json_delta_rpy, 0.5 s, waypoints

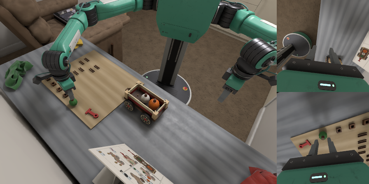R 772 -390 91, 1 1 -100, -49 -87 -1, 32. L 620 264 230, 1 -2 -100, 93 -37 1, 46. Camera 1125 46 724, -61 -17 -78, -34 94 6

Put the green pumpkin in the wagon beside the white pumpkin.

{"right": {"position": {"x": -0.1, "y": 0.8, "z": -30.2}}, "left": {"position": {"x": -0.1, "y": 0.0, "z": 0.0}, "rotation": {"roll": -0.1, "pitch": 0.0, "yaw": 0.0}}}
